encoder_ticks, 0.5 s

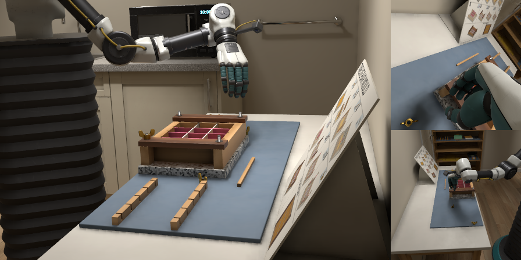R joints 32 11 70 -28 -99 82, 509 -430 144, 0 0 -100, -5 -100 0, 20, tips 15 29 124, 21 64 125, 4 64 125, -13 65 121, -27 67 109. Torso joints 454. Base. Camera 47 -1747 387, 24 94 -24, 97 -26 -4
2416,2178,2840,1731,921,2978,20,15,29,124,21,64,125,4,64,125,-13,65,121,-27,67,109,454,0,0,2048

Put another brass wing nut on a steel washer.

2380,2154,2848,1713,1022,2900,30,15,24,124,21,69,125,4,69,125,-13,70,121,-27,72,109,454,0,0,2048
